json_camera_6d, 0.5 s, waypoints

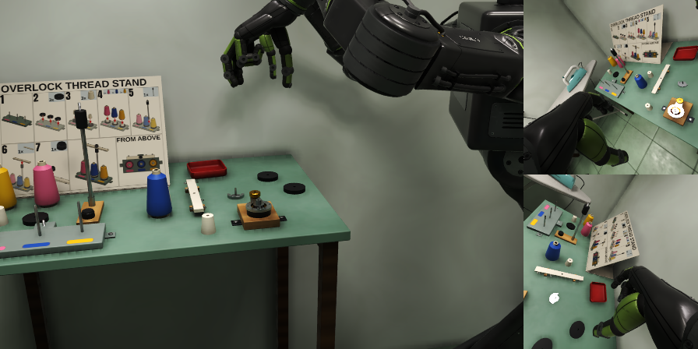R -18 -250 1379, 1 94 35, -98 -6 19, 50, tips 15 1 126, 15 87 122, 6 44 75, -10 40 66, -21 39 59. L -1 -167 989, 2 94 34, 95 9 -29, 76, tips 15 -1 124, 23 -90 125, 6 -94 125, -10 -40 66, -21 -39 59. Base. Camera 1332, -1 -94 -34
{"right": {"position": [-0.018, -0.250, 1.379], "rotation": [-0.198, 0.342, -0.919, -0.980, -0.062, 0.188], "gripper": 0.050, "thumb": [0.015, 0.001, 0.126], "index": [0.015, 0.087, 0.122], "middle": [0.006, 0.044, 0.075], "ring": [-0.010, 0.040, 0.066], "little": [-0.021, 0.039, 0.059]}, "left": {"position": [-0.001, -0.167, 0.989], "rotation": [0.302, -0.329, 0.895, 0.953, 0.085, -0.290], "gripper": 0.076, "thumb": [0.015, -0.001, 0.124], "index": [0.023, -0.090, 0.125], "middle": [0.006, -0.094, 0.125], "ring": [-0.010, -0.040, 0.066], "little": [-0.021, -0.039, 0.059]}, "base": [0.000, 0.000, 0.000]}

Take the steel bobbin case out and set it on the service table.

{"right": {"position": [-0.017, -0.140, 1.320], "rotation": [-0.286, 0.330, -0.900, -0.958, -0.119, 0.261], "gripper": 0.026, "thumb": [0.016, 0.016, 0.106], "index": [0.017, 0.071, 0.108], "middle": [0.006, 0.043, 0.075], "ring": [-0.010, 0.040, 0.066], "little": [-0.021, 0.039, 0.059]}, "left": {"position": [-0.048, -0.077, 1.068], "rotation": [0.787, -0.232, 0.571, 0.616, 0.259, -0.744], "gripper": 0.045, "thumb": [0.015, -0.015, 0.124], "index": [0.023, -0.075, 0.125], "middle": [0.006, -0.077, 0.125], "ring": [-0.010, -0.040, 0.066], "little": [-0.021, -0.039, 0.059]}, "base": [0.000, 0.000, 0.000]}
